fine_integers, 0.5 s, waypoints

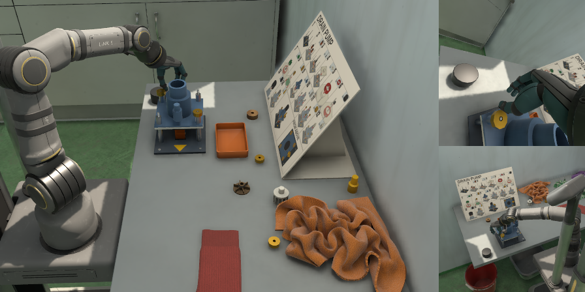R 297 382 105, 0 0 -100, 76 65 0, 24, tips 16 22 104, 17 58 105, 4 59 105. Base. Camera 410 -754 809, 1 77 -63, 100 -3 -1
29715,38226,10547,13186,28472,-52,2411,1632,2184,10400,1738,5839,10542,365,5872,10477,0,0,0

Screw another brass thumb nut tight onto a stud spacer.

28862,34801,10494,13133,28512,48,2574,1267,2091,10451,1734,5823,10539,370,5786,10470,96,-67,1
